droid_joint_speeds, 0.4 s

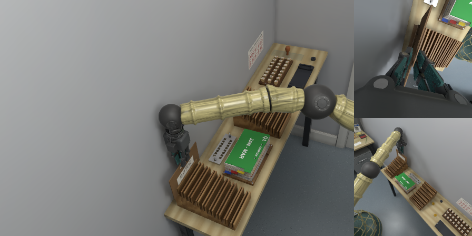R joints 119 -7 47 38 -37 -89 -56, 948 112 234, 0 -1 -100, -100 1 0, 15. Torso joints 458. Base. Camera 367 791 1317, 46 -55 -70, -85 -49 -17

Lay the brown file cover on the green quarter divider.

[-0.01, 0.00, 0.00, 0.01, 0.00, 0.01, 0.00, 1.00, 0.000, 0.000, 0.000, 0.000]
